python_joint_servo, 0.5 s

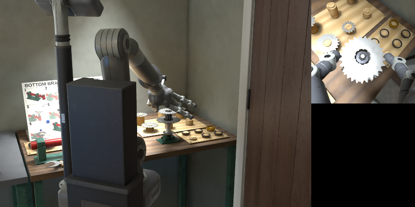R joints 11 -12 16 134 -18 16 106, 568 26 151, 70 -4 -71, -4 -100 2, 95, tips 0 -61 176, 30 125 157, 0 57 179, -30 124 157. Torso joints 562. Base. Camera -1137 -600 683, 89 36 -26, 37 -93 -1
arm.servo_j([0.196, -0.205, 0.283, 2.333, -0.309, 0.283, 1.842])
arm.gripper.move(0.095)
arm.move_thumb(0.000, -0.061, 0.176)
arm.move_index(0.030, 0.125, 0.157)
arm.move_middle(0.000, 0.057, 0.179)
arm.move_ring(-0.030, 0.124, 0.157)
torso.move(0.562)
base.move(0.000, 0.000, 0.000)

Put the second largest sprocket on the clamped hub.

arm.servo_j([0.217, -0.198, 0.306, 2.345, -0.324, 0.262, 1.872])
arm.gripper.move(0.081)
arm.move_thumb(0.000, -0.051, 0.176)
arm.move_index(0.030, 0.124, 0.157)
arm.move_middle(0.000, 0.043, 0.179)
